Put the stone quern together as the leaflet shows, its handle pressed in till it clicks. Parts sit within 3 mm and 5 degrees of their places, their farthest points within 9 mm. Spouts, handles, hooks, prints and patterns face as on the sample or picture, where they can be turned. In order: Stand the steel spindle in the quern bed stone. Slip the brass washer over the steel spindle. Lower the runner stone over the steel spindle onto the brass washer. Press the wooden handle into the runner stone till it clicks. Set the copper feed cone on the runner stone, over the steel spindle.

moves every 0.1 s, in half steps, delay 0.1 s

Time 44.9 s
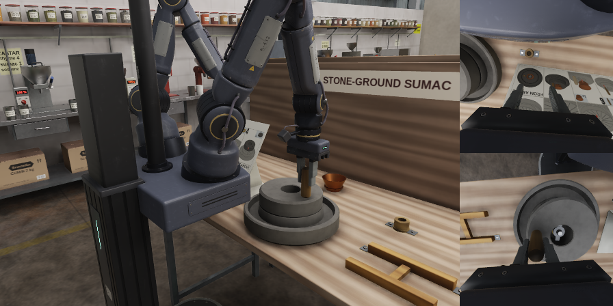C517 R547590468500600501438499579027e527462436 L491583537500600500439500579052e454456541

R496488501
R496480501
hold
R496486501
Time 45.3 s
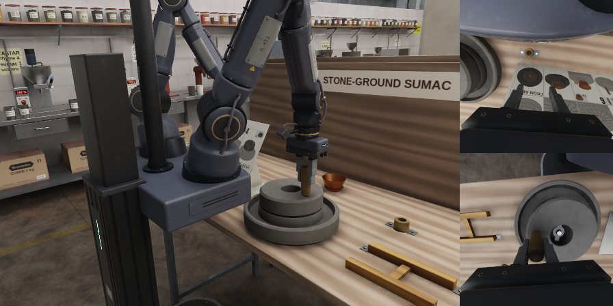C517 R547589468501600498438502579026e525462437 L491583538500600500439500579052e453456542

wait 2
R498490502504500503540
R498490502504500503540
R498490502504500503540
R498490502504500501540
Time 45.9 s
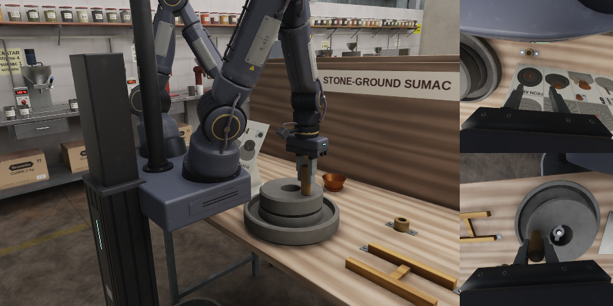C517 R547588468501600498438502579026e525461437 L491583537500600500439500579052e453456541

R498490502504500501540
R496496499504500503540
R498500500502500502540
R498500502500500500540
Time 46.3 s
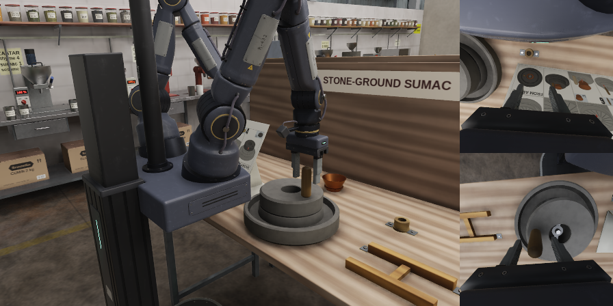C517 R547587468500600500438500579075e524461436 L491583537500600500439500579052e453456541

R496500501500500500528
hold
R498498500
hold
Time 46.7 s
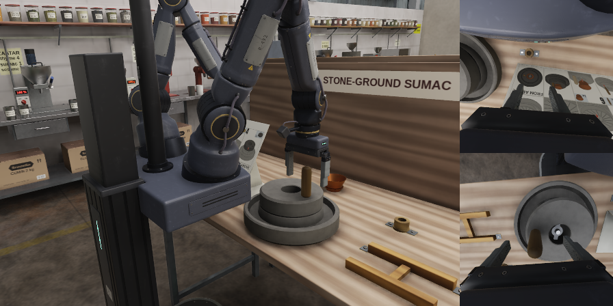C517 R546587468500600500438500579110e524461436 L491583537500600500439500579052e453456541

R498496500
R498482500
R498464500
R498450500
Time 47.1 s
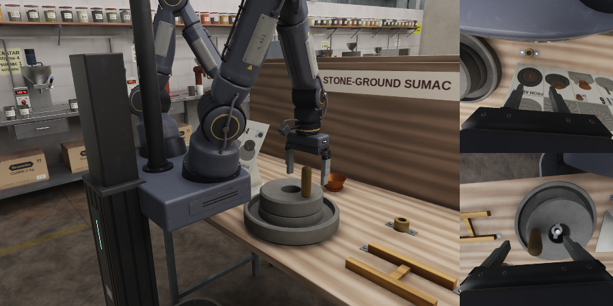C517 R547584468500600500438500579110e520460434 L491583537500600500439500579052e453456541

R498444500
R504444509
R512450523
R527480550
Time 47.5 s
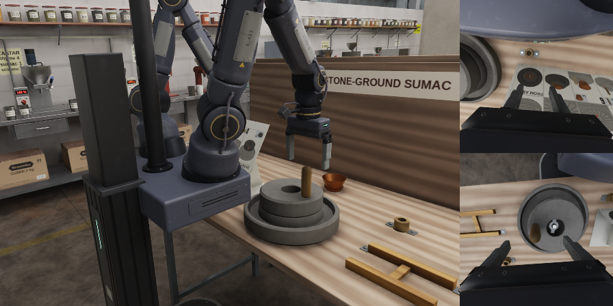C517 R548573470500600500438500579110e510457432 L491583537500600500439500579052e453456541

R540512573
R548534585
R550542585
R548544585
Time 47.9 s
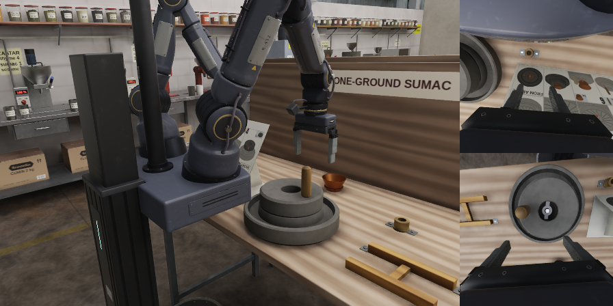C517 R558578487500600500438500579110e529463441 L491583538500600500439500579052e453456541

R546544585
R548544585
R549544583
R549544583
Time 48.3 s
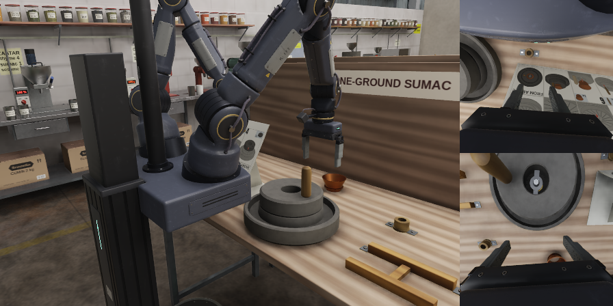C517 R568588504500600500438500579110e545473455 L491583537500600500439500579052e453456541

R547544583e553560564
R548546585e548566565
R549544583e540566565
R549542583e536568566
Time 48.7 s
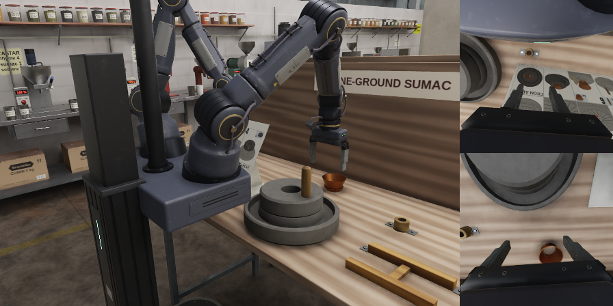C517 R579598522500600500438500579110e555486469 L491583538500600500439500579052e453456541

R546544585e529572567
R545546580e524576564
R541544569
R529536549
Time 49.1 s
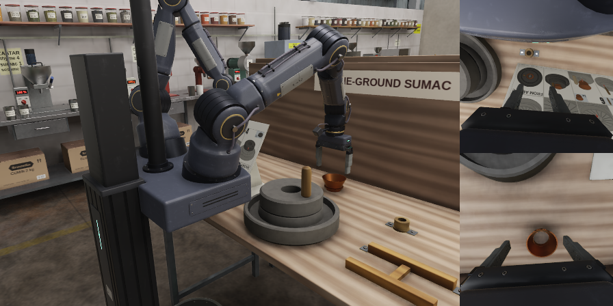C517 R588607538500600500438500579110e560501482 L491583538500600500439500579052e453456541

R516530530
R506516511
hold
hold
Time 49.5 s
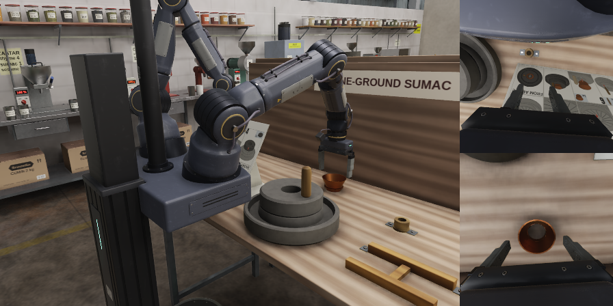C517 R591612542500600500438500579110e561507486 L491583538500600500439500579052e453456541

hold
hold
R496516499
R494532499
R496542499
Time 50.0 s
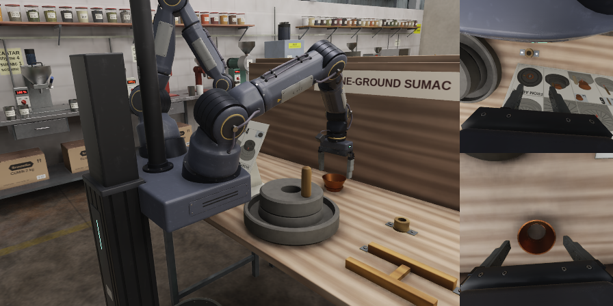C517 R590615542500600500438500579110e561509487 L491583538500600500439500579052e453456541

R498534500
R498522500
hold
hold
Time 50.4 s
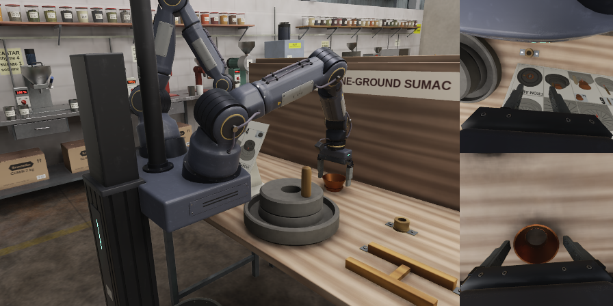C517 R590620542500600500438500579110e562512488 L491583538500600500439500579052e453456541

hold
hold
R498498500500500500472
hold
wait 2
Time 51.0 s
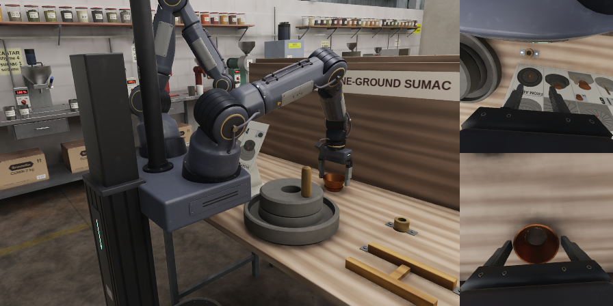C517 R590620542500600500438500579087e562512488 L491583538500600500439500579052e453456541

hold
hold
R498494498
R498478498500498498500
R498458498500494498500
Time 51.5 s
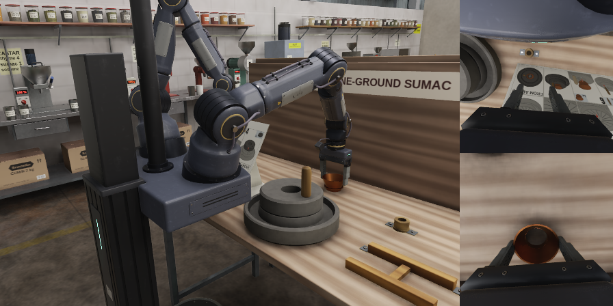C517 R590619542500600500438500578086e562511488 L491583538500600500439500579052e453456541

R493428495500488500500
R486406489500480502500
R474398476500474500500
R465404462500472500500e483428444
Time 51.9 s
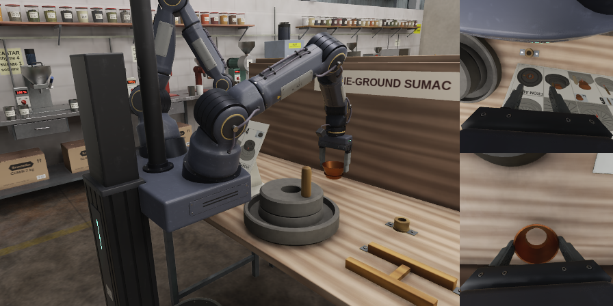C517 R588601540501600500428500570086e559498481 L491583538500600500439500579052e453456541

R452418446500472500500
R440438431498470502500
R430458421498468502500
R425476418500468500500
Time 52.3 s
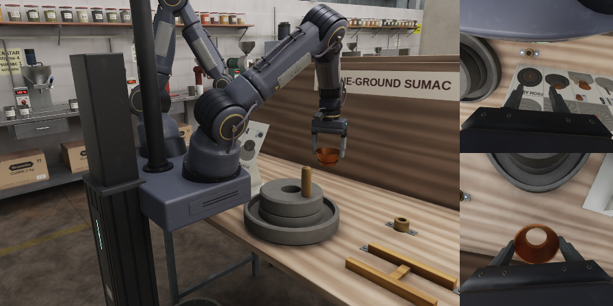C517 R576588527501600500415500552086e553483467 L491583537500600500439500579052e453456541

R423488413500468500500
R423492413498468502500
R423494413498468502500
R421496413500468500500e461466439
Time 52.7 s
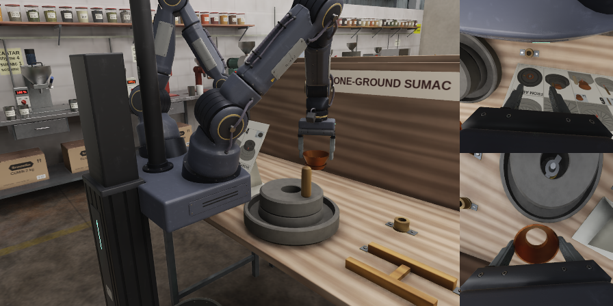C517 R561586509501600500405501532086e545473455 L491583537500600500439500579052e453456541

R421496413500470500500
R423496415500472500500
R426496420500474502500
R431500425498476502500
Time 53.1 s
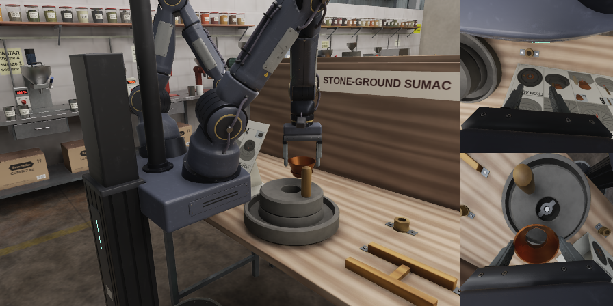C517 R545586492501600501401501511086e535466443 L491583537500600500439500579052e453456541

R450508443498484500500
R468514465500492500500
R483512484
R493504495
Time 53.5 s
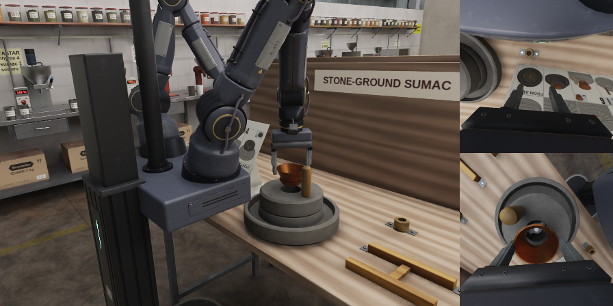C517 R538588483500600501400500503086e531464440 L491583537500600500439500579052e453456541

hold
hold
R498506498
R501516496
R501520496
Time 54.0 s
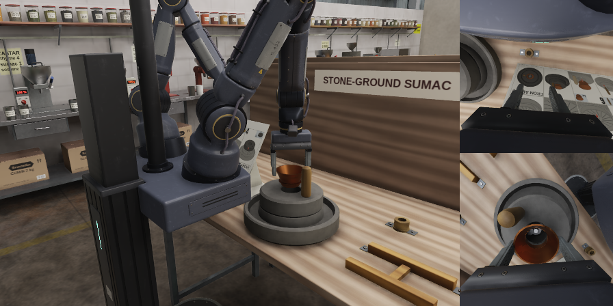C517 R538589483500600500400500504086e533465441 L491583537500600500439500579052e453456541

R500516498
R498516500
R496516499
R496512499
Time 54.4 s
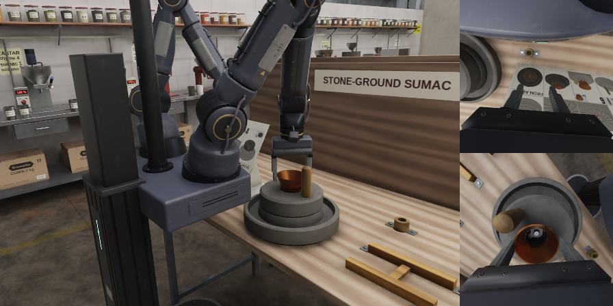C517 R539593482500600500400500504086e537467443 L491583537500600500439500579052e453456541

hold
hold
hold
R498498500500500500524
hold
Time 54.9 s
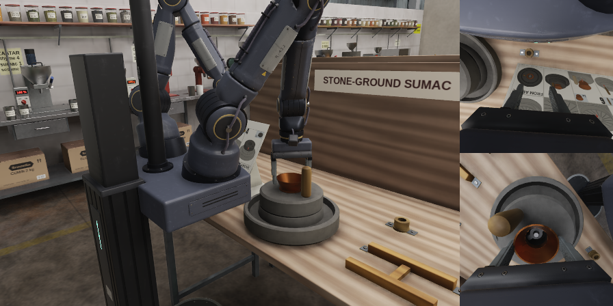C517 R538594482500600500400500504086e537467444 L491583537500600500439500579052e453456541

hold
hold
hold
hold
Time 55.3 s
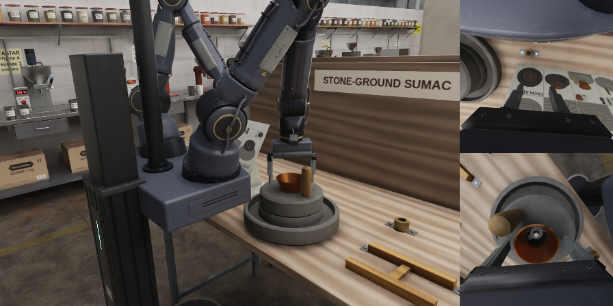C517 R538594482500600500400500504110e537467444 L491583537500600500439500579052e453456541

R498490500
R498476500
R500458500
R498440500
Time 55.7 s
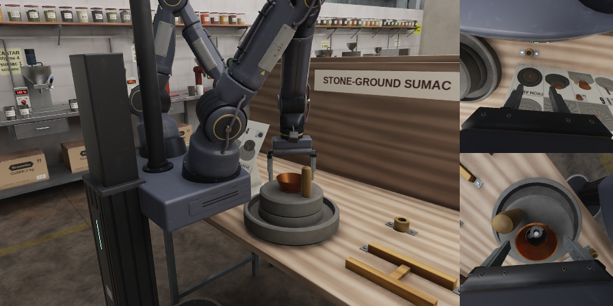C517 R539590482500600500400500504110e533465441 L491583537500600500439500579052e453456541

R498424502
R497410504
R501408516
R501418537
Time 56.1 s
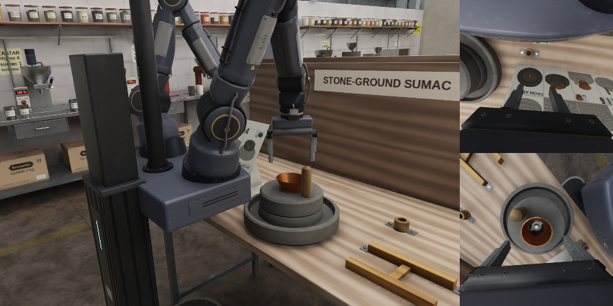C517 R539573484500600501400500504110e515458433 L491583537500600500439500579052e453456541

R503442547
R504468544
R503488527
R500496512
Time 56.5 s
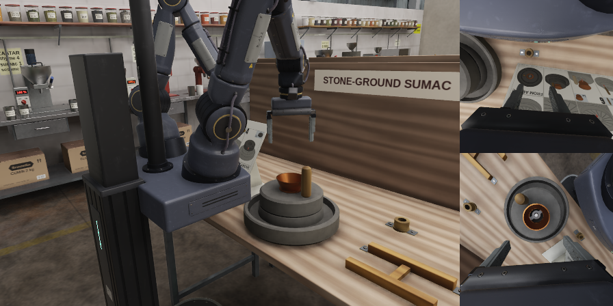C517 R540565492500600500400500503110e516458434 L491583538500600500439500579052e453456541

hold
hold
hold
hold
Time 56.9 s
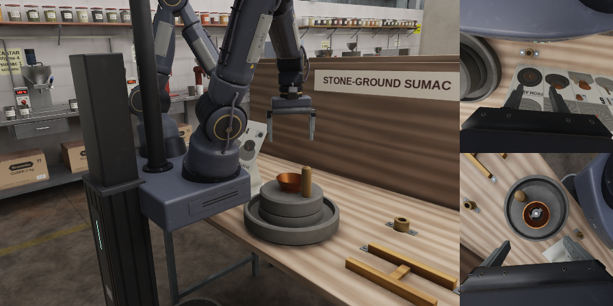C517 R539564492500600500400500504110e516458434 L491583538500600500439500579052e453456541

hold
R498500500
hold
hold
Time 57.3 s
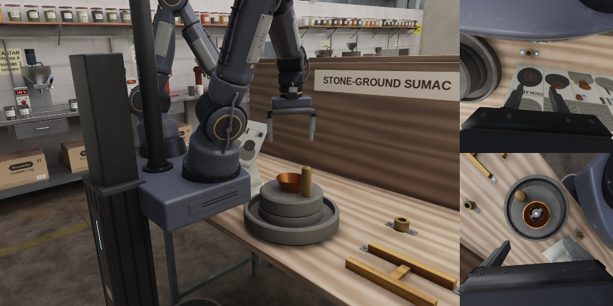C517 R540565492500600500400500504110e516458434 L491583538500600500439500579052e453456541

hold
hold
hold
hold
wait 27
done
